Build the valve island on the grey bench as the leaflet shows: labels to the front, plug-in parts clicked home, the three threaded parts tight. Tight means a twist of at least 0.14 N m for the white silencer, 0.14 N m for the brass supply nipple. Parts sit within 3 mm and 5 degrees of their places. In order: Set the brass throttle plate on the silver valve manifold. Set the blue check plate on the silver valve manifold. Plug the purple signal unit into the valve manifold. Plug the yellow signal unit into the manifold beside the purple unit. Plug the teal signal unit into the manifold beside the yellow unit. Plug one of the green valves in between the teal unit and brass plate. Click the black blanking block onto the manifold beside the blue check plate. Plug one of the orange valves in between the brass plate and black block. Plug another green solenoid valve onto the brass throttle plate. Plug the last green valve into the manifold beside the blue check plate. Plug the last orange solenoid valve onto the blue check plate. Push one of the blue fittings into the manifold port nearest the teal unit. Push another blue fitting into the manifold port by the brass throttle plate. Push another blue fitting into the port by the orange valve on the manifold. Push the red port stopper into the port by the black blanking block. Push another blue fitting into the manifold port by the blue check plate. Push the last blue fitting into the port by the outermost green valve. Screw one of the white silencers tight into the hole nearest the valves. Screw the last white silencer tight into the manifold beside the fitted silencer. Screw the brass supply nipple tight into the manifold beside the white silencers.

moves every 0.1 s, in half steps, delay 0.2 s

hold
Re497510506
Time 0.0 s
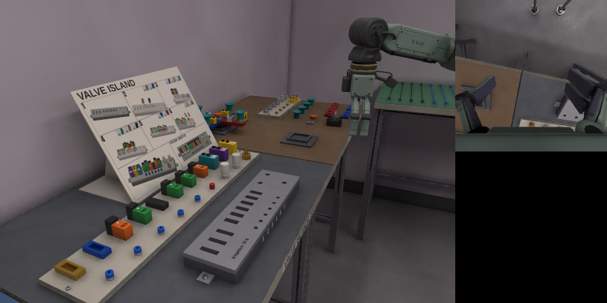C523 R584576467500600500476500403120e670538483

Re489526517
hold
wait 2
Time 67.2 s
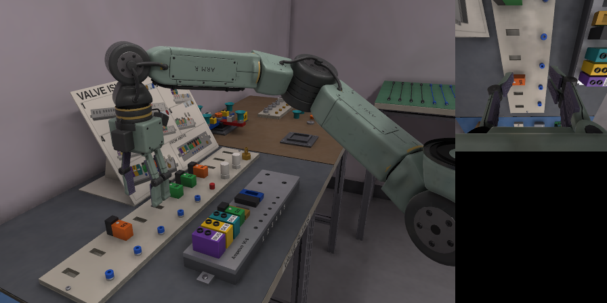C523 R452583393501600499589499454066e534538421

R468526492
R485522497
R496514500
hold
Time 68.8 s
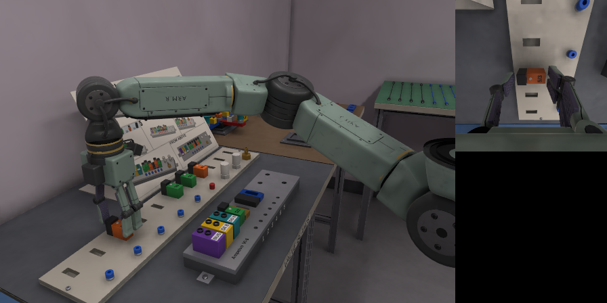C523 R443596390500600500589500454062e528544419

hold
hold
hold
hold
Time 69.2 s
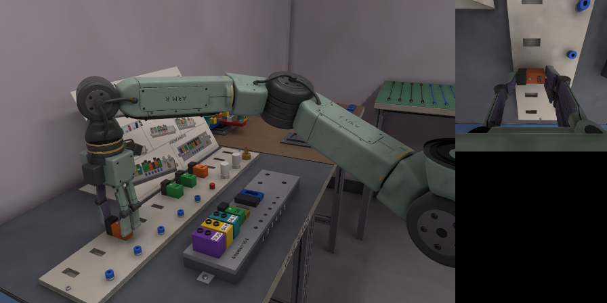C523 R443596390500600500589500455052e528544419

hold
hold
R500484500
R502466499
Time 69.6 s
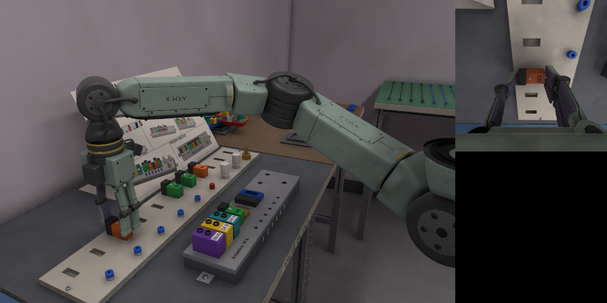C523 R443596390500600500589500455051e528544419

R513448502
R528440505
R552442512
R574448519
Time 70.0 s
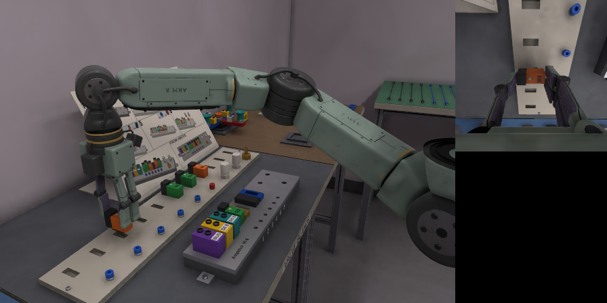C523 R445588391500600500589500455051e531539419

R588462523
R593472524e580484538
R596480525e585490538
R595488523e585494533
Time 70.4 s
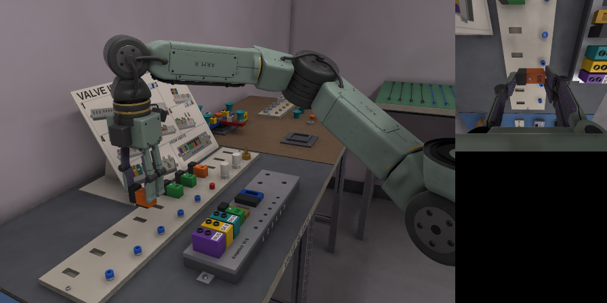C523 R459579394499600500589501455051e543534424

R599494523e590498530
R598500524e591504528
R595508523e589510524
R590516523
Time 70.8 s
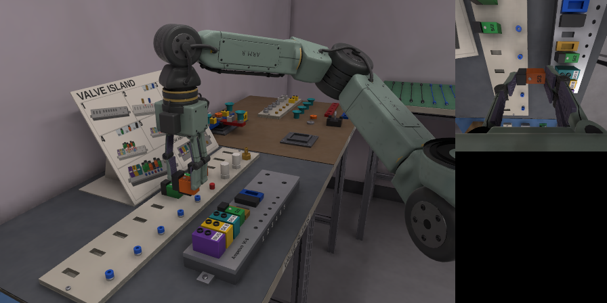C523 R482575400499600500589501455051e568532434

R577526519
R563532515
R542534509
R523534505
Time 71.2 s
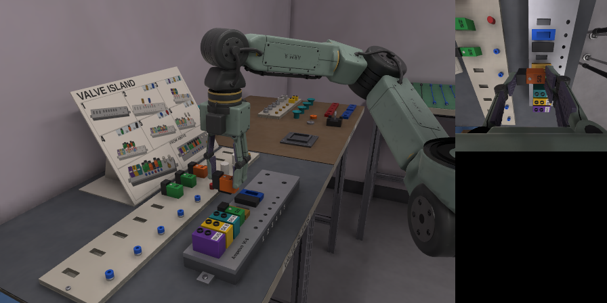C523 R499579404499600500589501455051e582535437

R511528503
R504518503
R500510500
R500502500
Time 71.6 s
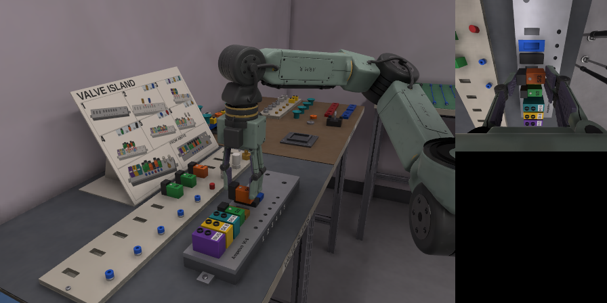C523 R505586406500600500589500455051e589539439

hold
hold
R500508500
R500514500
